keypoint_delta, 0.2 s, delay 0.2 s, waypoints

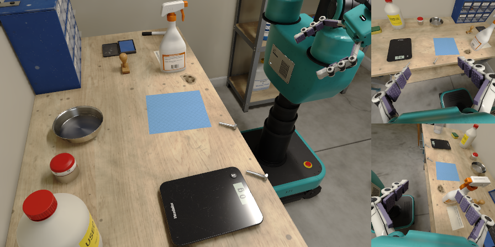R 103 350 1031, -1 61 -79, -100 -1 1, 116. L 300 350 607, -80 59 -2, -20 -23 95, 116. Camera 615, 0 69 72, 100 0 0

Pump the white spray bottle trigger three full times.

R453509499483500500519500500 L500500500
